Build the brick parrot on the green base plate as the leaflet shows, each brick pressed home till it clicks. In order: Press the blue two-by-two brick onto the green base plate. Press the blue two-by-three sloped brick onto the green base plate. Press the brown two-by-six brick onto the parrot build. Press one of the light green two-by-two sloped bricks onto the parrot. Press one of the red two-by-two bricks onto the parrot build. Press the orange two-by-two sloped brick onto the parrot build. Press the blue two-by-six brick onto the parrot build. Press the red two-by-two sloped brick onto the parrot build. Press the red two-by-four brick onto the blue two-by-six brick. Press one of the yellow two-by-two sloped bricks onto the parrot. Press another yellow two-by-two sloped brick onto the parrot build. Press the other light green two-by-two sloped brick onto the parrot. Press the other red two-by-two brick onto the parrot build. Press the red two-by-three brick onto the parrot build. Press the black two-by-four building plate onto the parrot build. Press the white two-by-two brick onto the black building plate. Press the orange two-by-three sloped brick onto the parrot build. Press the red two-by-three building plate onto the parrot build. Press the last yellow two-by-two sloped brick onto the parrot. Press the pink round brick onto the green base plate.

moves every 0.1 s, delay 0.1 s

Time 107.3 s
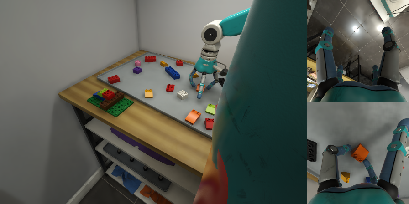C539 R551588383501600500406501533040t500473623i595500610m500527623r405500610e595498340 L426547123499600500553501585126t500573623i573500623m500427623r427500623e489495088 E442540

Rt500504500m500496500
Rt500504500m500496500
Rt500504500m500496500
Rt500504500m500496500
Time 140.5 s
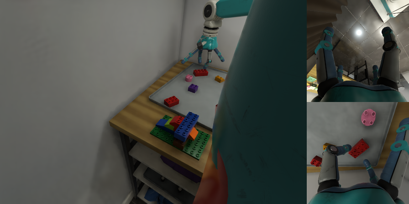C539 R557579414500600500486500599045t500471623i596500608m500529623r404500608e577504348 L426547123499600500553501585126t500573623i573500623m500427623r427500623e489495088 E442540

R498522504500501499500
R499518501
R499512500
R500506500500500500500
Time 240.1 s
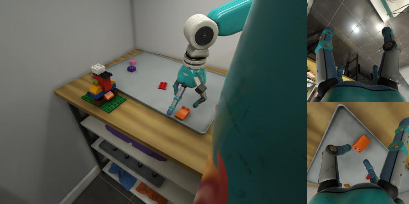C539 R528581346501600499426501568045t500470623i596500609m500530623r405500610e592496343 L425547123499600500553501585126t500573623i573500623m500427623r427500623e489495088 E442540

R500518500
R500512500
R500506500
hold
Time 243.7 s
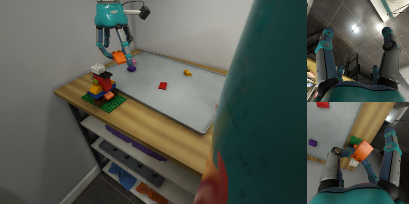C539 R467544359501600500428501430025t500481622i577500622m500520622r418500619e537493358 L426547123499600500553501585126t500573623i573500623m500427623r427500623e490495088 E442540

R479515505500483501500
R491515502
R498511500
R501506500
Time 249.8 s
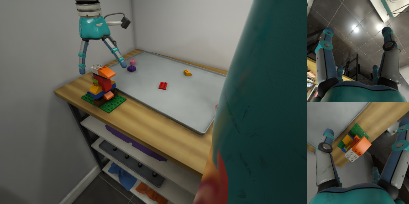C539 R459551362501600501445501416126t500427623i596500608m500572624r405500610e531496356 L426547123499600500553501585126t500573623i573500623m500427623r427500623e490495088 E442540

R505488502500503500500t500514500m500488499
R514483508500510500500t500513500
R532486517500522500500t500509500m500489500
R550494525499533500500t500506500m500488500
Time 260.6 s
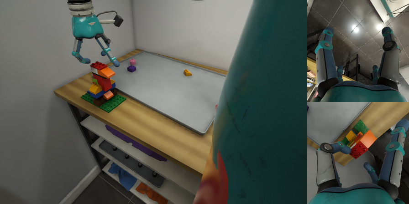C539 R454550364501600505444505417046t500470611i593500611m500530611r407500611e526496355 L426547123499600500553501585126t500573623i573500623m500427623r427500623e489495088 E442540

hold
Ri503500497
Rt500495505m500505505
Rt500483512m500518512
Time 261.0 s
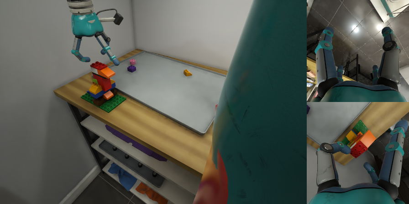C539 R454550364502600505444505417046t500470611i592500612m500530611r404500609e526496355 L426547123499600500553501585126t500573623i573500623m500427623r427500623e490495088 E442540

Rt500467512m500533512
Rt500467507m500536506
Rt500476501m500525501
Rt500487498
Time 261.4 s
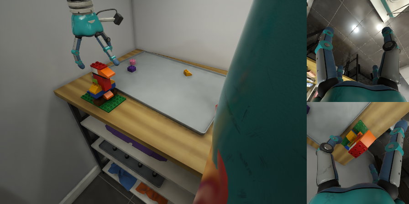C539 R454550364501600505444505417115t500436625i592500612m500565624r404500609e525496355 L426547123499600500553501585126t500573623i573500623m500427623r427500623e490495088 E442540

Rm500504499
hold
R501497500t500504500i505500496m500496500
R503491502499502500500t500514500m500488500
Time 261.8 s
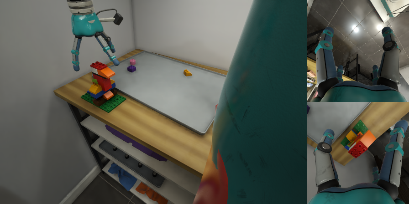C539 R454550364502600505444505417126t500428623i592500612m500572623r404500609e526496355 L426547123499600500553501585126t500573623i573500623m500427623r427500623e490495088 E442540

R509485505499507500500m500488500
R525485514500518500500t500510500m500489500
R542490523500530500500t500506500m500490500
R552493530499538500500t500504500m500489500
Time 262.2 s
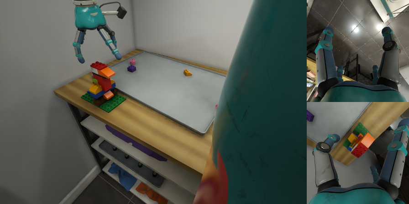C539 R462545369502600504430505429102t500442623i596500609m500558624r404500609e535493358 L426547123499600500553501585126t500573623i573500623m500427623r427500623e490495088 E442540

R556496532499542500500t500504500m500489500
R557502532499542501500t500506500m500489500
R556508532499541501500t500507500m500489500
R555517531499540500500t500508500m500489500
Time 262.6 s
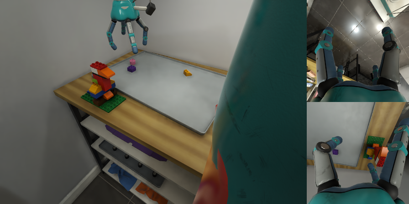C539 R486545382503600501402503483083t500449623i596500609m500545624r404500609e555491359 L426547123499600500553501585126t500573623i573500623m500427623r427500623e489495088 E442540

R552524530499539500500t500508500m500488500
R551529530500539501500t500508500m500493500
R551530530501538501500t500510500m500494500
R552530529500538500500t500512500m500495500
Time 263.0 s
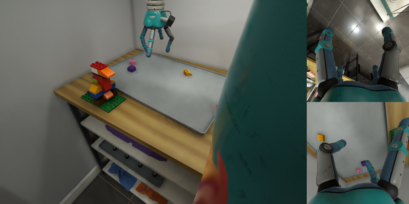C539 R508556395502600499408502540061t500459623i596500609m500534624r404500609e568492356 L425547123499600500553501585126t500573623i573500623m500427623r427500623e490495088 E442540

R551529528500537500500t500503499m500493498
R548528527501535500500t500510497i498500501m500482494r503500503
R544526525501533500500t500502499i500500499m500497499r499500500
R538522521501528501500t500511498i499500500m500490497r502500502
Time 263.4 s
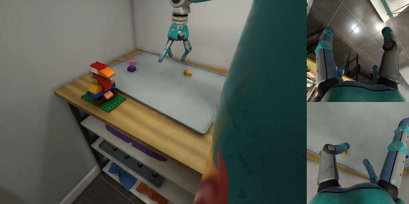C539 R529568407501600499442502582039t500469622i594500610m500522621r405500609e572496353 L425547123499600500553501585126t500573623i573500623m500427623r427500623e489495088 E442540

R530517517501523501500t500500502i502500498m500509503r499500499
R522513513500517500500i502500498
R515509509500512500500i505500496
R508504505r498500498
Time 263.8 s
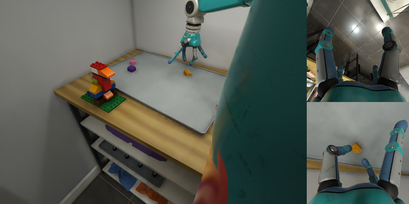C539 R541576414500600499471501596043t500471623i592500612m500527623r405500610e570499352 L425547123499600500553501585126t500573623i573500623m500427623r427500623e489495088 E442540

hold
R501499499500500499500
hold
R500499500r497500497
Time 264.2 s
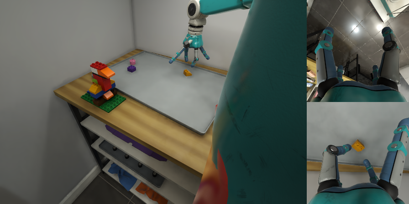C539 R543576415500600499474501596046t500470624i596500609m500530623r406500610e570499352 L426547123499600500553501585126t500573623i573500623m500427623r427500623e489495088 E442540

hold
R500500500
R501506500500501500500
R501514500r498500498
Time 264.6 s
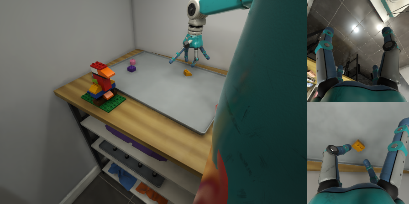C539 R543577415501600499474501596046t500470624i596500609m500530623r406500610e569500352 L426547123499600500553501585126t500573623i573500623m500427623r427500623e489495088 E442540

R501520500501501499500
R500522501r497500497
R500518500r497500497
R500512500
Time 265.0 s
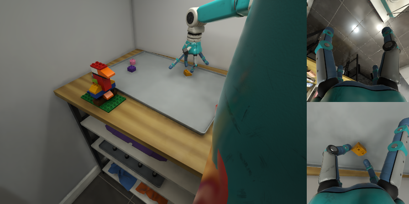C539 R543586415501600500475501597046t500470624i596500609m500530623r406500610e564505352 L425547123499600500553501585126t500573623i573500623m500427623r427500623e489495088 E442540

R501506500r498500498
hold
R499500500
hold
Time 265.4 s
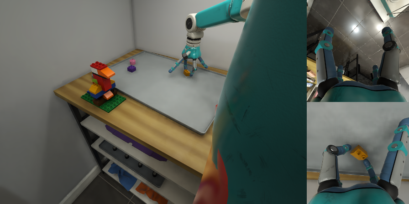C539 R543588415501600500475500597046t500470624i596500609m500530623r406500611e562506352 L426547123499600500553501585126t500573623i573500623m500427623r427500623e489495088 E442540

R500499500
Rr498500498
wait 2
Rt500506500m500494500r497500497
hold
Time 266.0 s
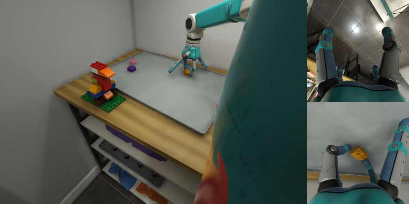C539 R543588415501600500475500597045t500471624i596500609m500530623r407500612e562506352 L426547123499600500553501585126t500573623i573500623m500427623r427500623e489495088 E442540

Rt500506500m500494500
Rt500506500m500494500
Rt500506500m500494500
Rt500506500m500494500
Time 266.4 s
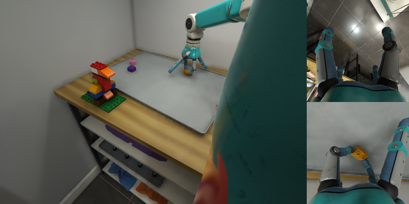C539 R543588415501600500475500597030t500479624i596500609m500523624r407500612e562506352 L426547123499600500553501585126t500573623i573500623m500427623r427500623e489495088 E442540

Rt500505498m500493497
Rt500514492i498500502m500479489r499500499
Rt500523486i495500504m500468479r501500501
Rt500525484i493500506m500466476r504500503
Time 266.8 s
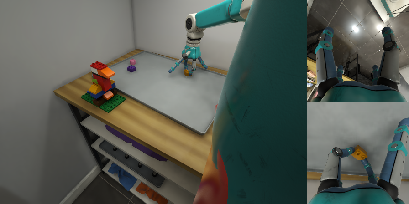C539 R543588415501600500475500597025t500481623i594500611m500520623r408500613e562506352 L426547123499600500553501585126t500573623i573500623m500427623r427500623e489495088 E442540

R500493500m500466476r505500503
R500484500t500524485i495500504r505500503
R496470498500497500500i495500503r506500504
R488458493500491500500i496500503r506500503e525475504
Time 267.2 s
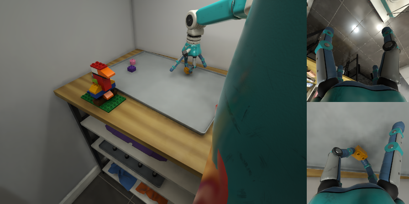C539 R542582415501600500473500596025t500482623i587500616m500520623r414500617e567503352 L426547123499600500553501585126t500573623i573500623m500427623r427500623e489495088 E442540

R475454486500481500500r506500503
R461459477499471500500i496500502r505500503
R451465472499465501500i499500501r505500503
R447467471500462501500
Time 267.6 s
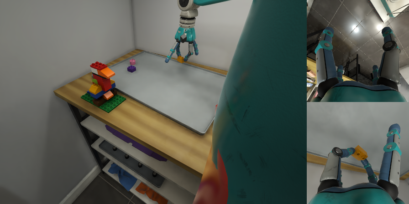C539 R527565406501600500439500579025t500482623i583500619m500520623r421500620e573493354 L425547123499600499553501585126t500573623i573500623m500427623r427500623e489495088 E442540

R448467472500462500500i498500501
R448467472500462500500i499500500
R448468471500462500500
R448468471499462500500i498500501
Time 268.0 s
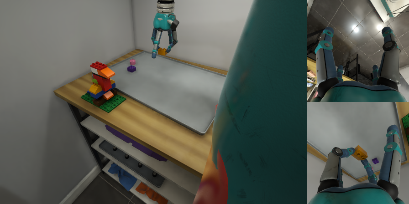C539 R505551394501600501406500534025t500482623i582500619m500520623r423500622e566490357 L425547123499600500553501585126t500573623i573500623m500427623r427500623e489495088 E442540

R447470471499461500500t500523486i496500502
R446475470499460501500
R444484469500459501500
R442493468500458501500i497500501
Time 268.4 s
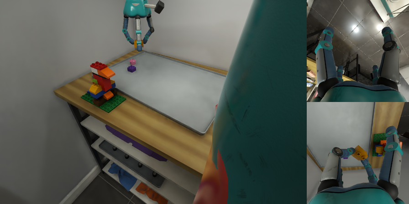C539 R481541381500600500403500475025t500482623i579500620m500520623r423500622e550490359 L426547123499600500553501585126t500573623i573500623m500427623r427500623e489495088 E442540

R443499469500459500500
R448501471500462500500i497500501
R456504475500467500500
R466509481500474501500
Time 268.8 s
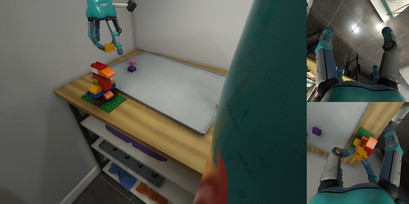C539 R459542369500600500431500427025t500482623i576500621m500520623r423500622e530493357 L426547123499600500553501585126t500573623i573500623m500427623r427500623e490495088 E442540

R478512488500483501500
R490512495
R498510499
hold
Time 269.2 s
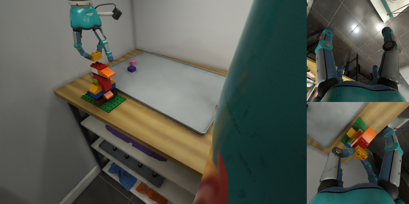C539 R453547366500600500443500418025t500482623i576500622m500520623r423500622e524495355 L426547123499600500553501585126t500573623i573500623m500427623r427500623e490495088 E442540

R501501499
hold
hold
hold
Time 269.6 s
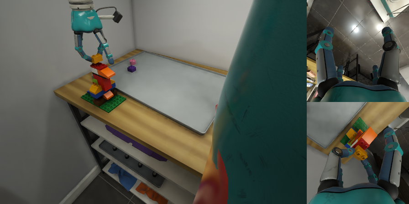C539 R453548366500600500443499418025t500482623i576500622m500520623r423500622e525496355 L426547123499600500553501585126t500573623i573500623m500427623r427500623e490495088 E442540

R500500501
R500502501500499499500
R500504500
R500504500
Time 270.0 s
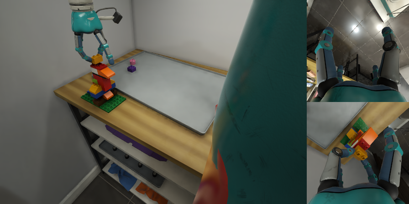C539 R453549366500600500444500417025t500482623i576500622m500520623r423500622e524496354 L426547123499600500553501585126t500573623i573500623m500427623r427500623e490495088 E442540

R501503500
R501502500
R500502500
R500503500
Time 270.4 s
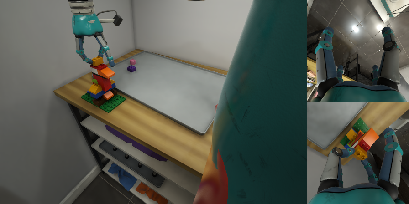C539 R453551366500600500444500417025t500482623i576500622m500520623r423500622e524497354 L426547123499600500553501585126t500573623i573500623m500427623r427500623e489495088 E442540

R500504500
R501506500
R501508500
R501509500
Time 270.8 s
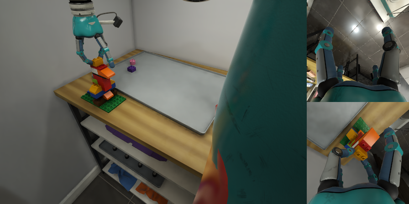C539 R453552366500600500444500417025t500482623i576500622m500520623r423500622e524497354 L425547123499600500553501585126t500573623i573500623m500427623r427500623e489495088 E442540

R501510500
R501512500
R501514500
R499500501500500500500
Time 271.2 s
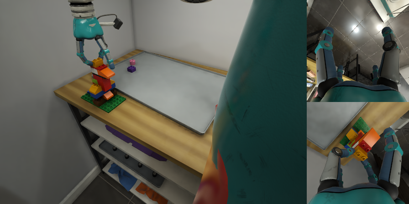C539 R452553367499600500444500417024t500482622i576500622m500520622r423500622e523498354 L425547123499600500553501585126t500573623i573500623m500427623r427500623e489495088 E442540

R500500500
hold
R501501500
hold
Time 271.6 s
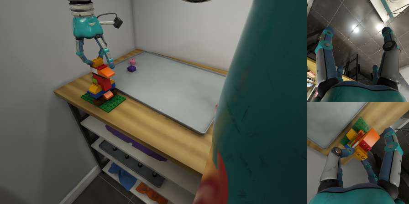C539 R452552366499600500444500417025t500482622i576500622m500520622r423500622e524497354 L425547123499600500553501585126t500573623i573500623m500427623r427500623e489495088 E442540

hold
R502500498500500499500t500520489m500472484
R502499497t500508497m500488496
Rt500499500m500501500
R501498499t500498500m500502500
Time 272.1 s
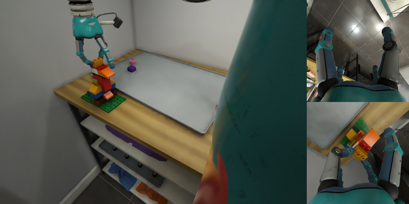C539 R453552366500600501444501417026t500481623i576500622m500521623r423500622e524497354 L426547123499600500553501585126t500573623i573500623m500427623r427500623e490495088 E442540

R501497499t500497499m500503499
R501495500t500497500m500503500
R500489501t500493500i509500495m500507500r491500495
R500485501i512500494r486500492
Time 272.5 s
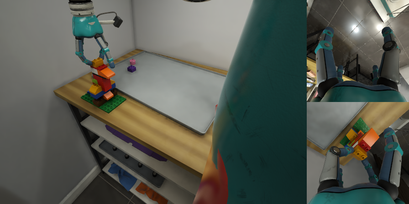C539 R453551366500600500444501417033t500477623i576500621m500524622r423500622e524496354 L426547123499600500553501585126t500573623i573500623m500427623r427500623e490495088 E442540

R500485501t500495500i515500491r486500491
R500487501i512500492r489500492
R500492500i509500493r493500494
Rr494500495
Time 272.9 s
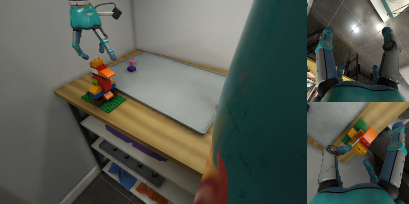C539 R453545366500600501444501417045t500471623i592500612m500529623r409500613e524494355 L426547123499600500553501585126t500573623i573500623m500427623r427500623e490495088 E442540

Ri503500497r497500497
Rr497500497
Rt500501500i495500504m500493501r501500500
Ri487500509m500494501r513500509
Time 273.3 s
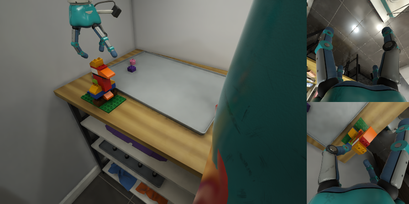C539 R453545366500600500444501417045t500471623i595500609m500529623r405500609e524494355 L426547123499600500553501585126t500573623i573500623m500427623r427500623e490495088 E442540

Ri487500509m500487495
Ri486500508m500487495r513500509
Ri486500507m500487494r514500507
Ri485500506m500488493r514500507
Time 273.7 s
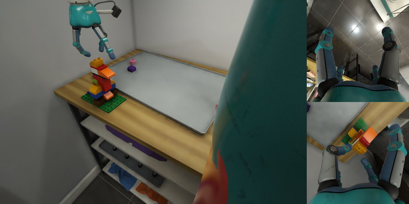C539 R453545366500600500444501417031t500472623i580500619m500516619r418500619e524494355 L426547123499600500553501585126t500573623i573500623m500427623r427500623e490495088 E442540

Ri485500506m500488493r515500506
Ri485500505m500489492r515500505
Ri485500504m500489492r515500504
Ri485500503m500490491r515500503
